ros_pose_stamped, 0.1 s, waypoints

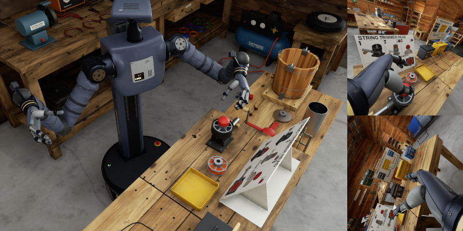R 359 -497 1169, 73 68 3, 67 -70 -25, 96, tips 15 -12 123, 21 106 124, 4 106 125, -13 107 122, -28 104 102. L 532 216 1102, 12 -76 -64, -99 -7 -10, 69, tips 15 -6 125, 24 -89 126, 6 -90 125, -9 -40 66, -21 -39 59. Base. Camera 1269 -580 1971, -61 41 -67, 54 84 3
right_pose: {position: {x: 0.3590, y: -0.4973, z: 1.1688}, orientation: {x: -0.675, y: -0.173, z: -0.629, w: 0.345}}
right_gripper: {position: 0.0960}
right_thumb: {thumb_x: 0.0149, thumb_y: -0.0120, thumb_z: 0.1231}
right_index: {index_x: 0.0211, index_y: 0.1056, index_z: 0.1242}
right_middle: {middle_x: 0.0039, middle_y: 0.1063, middle_z: 0.1253}
right_ring: {ring_x: -0.0126, ring_y: 0.1067, ring_z: 0.1216}
right_little: {little_x: -0.0282, little_y: 0.1043, little_z: 0.1022}
left_pose: {position: {x: 0.5324, y: 0.2162, z: 1.1021}, orientation: {x: 0.646, y: -0.633, z: 0.341, w: 0.256}}
left_gripper: {position: 0.0686}
left_thumb: {thumb_x: 0.0150, thumb_y: -0.0059, thumb_z: 0.1249}
left_index: {index_x: 0.0238, index_y: -0.0891, index_z: 0.1257}
left_middle: {middle_x: 0.0058, middle_y: -0.0898, middle_z: 0.1253}
left_ring: {ring_x: -0.0093, ring_y: -0.0402, ring_z: 0.0660}
left_little: {little_x: -0.0209, little_y: -0.0392, little_z: 0.0593}
base: {forward: 0.0000, left: 0.0000, turn_left: 0.000}

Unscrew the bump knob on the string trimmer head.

right_pose: {position: {x: 0.3590, y: -0.4974, z: 1.1687}, orientation: {x: -0.675, y: -0.173, z: -0.629, w: 0.345}}
left_pose: {position: {x: 0.5302, y: 0.2348, z: 1.0875}, orientation: {x: 0.670, y: -0.668, z: 0.236, w: 0.220}}
left_gripper: {position: 0.0565}
left_thumb: {thumb_x: 0.0150, thumb_y: -0.0169, thumb_z: 0.1249}
left_index: {index_x: 0.0228, index_y: -0.0821, index_z: 0.1257}
left_middle: {middle_x: 0.0058, middle_y: -0.0828, middle_z: 0.1253}
left_ring: {ring_x: -0.0103, ring_y: -0.0402, ring_z: 0.0640}
left_little: {little_x: -0.0209, little_y: -0.0392, little_z: 0.0583}
base: {forward: 0.0002, left: 0.0000, turn_left: -0.001}
